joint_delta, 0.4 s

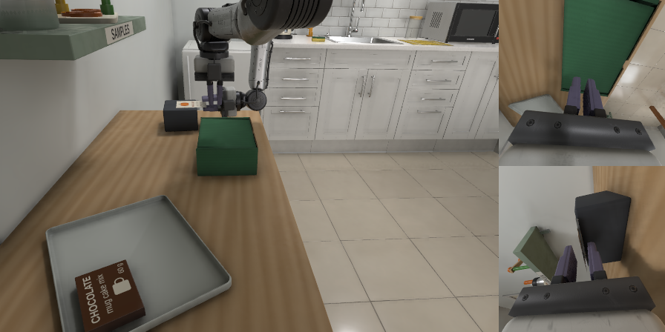R joints 10 16 -107 30 -95 -81 78, 273 -196 77, 92 39 -5, -4 -2 -100, 22. L joints -15 15 -51 105 -2 -83 -20, 156 55 172, 0 0 -100, -96 -29 0, 9. Torso joints 695. Base. Camera -95 818 402, 18 -87 -47, -98 -22 3

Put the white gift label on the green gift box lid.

R506500501503501510501495 L500500500500500500500501 B500500500
